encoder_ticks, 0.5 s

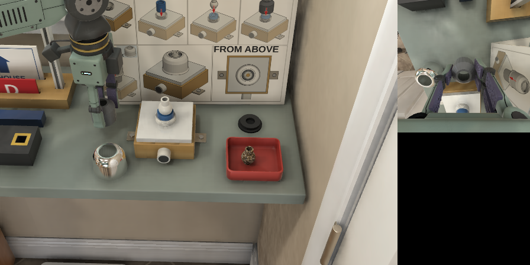R joints -13 110 93 88 69 88 -144, 691 -300 58, 0 0 -100, 94 -34 0, 45. Torso joints 603. Camera 1 -317 691, 67 -16 -72, -23 -97 1
1904,3304,3101,3050,2839,3051,405,45,603

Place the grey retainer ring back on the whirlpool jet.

1984,3369,3066,2946,2778,3134,383,36,603
